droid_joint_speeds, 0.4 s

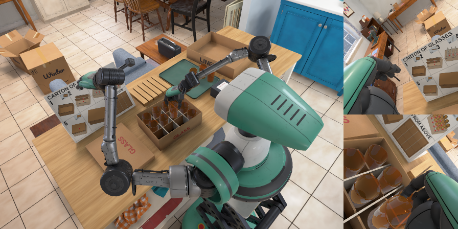R joints 129 36 -122 114 78 -46 59, 498 -40 143, -1 0 -100, 91 42 -1, 33, tips 15 13 124, 15 78 125, 7 45 63, -10 43 56, -22 42 50. L joints 99 51 -37 98 55 -107 35, 526 308 455, 27 4 -96, -95 -17 -27, 96, tips 15 12 123, 21 -106 124, 4 -106 125, -13 -107 122, -28 -104 102. Torso joints 257. Base. Camera -150 498 1029, 51 -41 -75, -67 -74 -5

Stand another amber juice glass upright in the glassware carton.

[-0.22, -0.05, -0.11, 0.00, -0.39, 0.11, 0.26, 0.81, -0.001, -0.009, 0.002, 0.001, 0.009, 0.001, 0.000, 0.000, 0.000, 0.000, 0.000, 0.000, 0.000, 0.000, 0.000, -0.01, 0.00, 0.00, 0.00, 0.00, 0.01, 0.00, 0.00, 0.000, 0.000, 0.000, 0.000, 0.000, 0.000, 0.000, 0.000, 0.000, 0.000, 0.000, 0.000, 0.000, 0.000, 0.000, 0.002, 0.000, 0.000, 0.000]
